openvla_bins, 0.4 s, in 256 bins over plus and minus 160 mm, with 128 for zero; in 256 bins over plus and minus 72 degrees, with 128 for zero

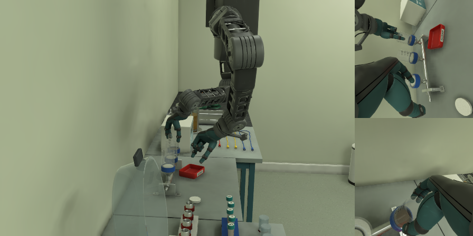R -17 91 1901, 0 97 24, -56 -20 81, 58, tips 15 10 125, 24 83 126, 7 83 126, -10 40 66. L 81 156 1624, -52 85 -4, 41 22 -88, 38, tips 15 -11 125, 15 -83 126, 6 -44 74, -10 -40 66. Base. Camera 718, 1 -97 -24

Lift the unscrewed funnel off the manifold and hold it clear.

128 128 128 128 120 126 128 128 129 128 128 121 128 128 124 128 128 128 128 128 128 128 128 128 128 100 128 128 128 128 128 128 128 128 128 128 128 128 128 128 128
